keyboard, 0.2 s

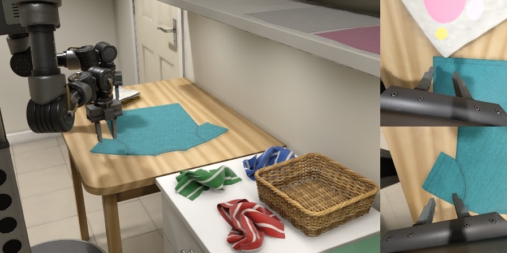R -298 634 1361, 1 100 0, 85 -1 53, 42. L -341 628 1692, 0 100 0, 99 0 15, 45. Camera 691, -1 40 91, 100 2 0

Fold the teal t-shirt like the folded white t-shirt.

R> a21 f3 w1 k1 e7 L> a12 f5 s2 q5
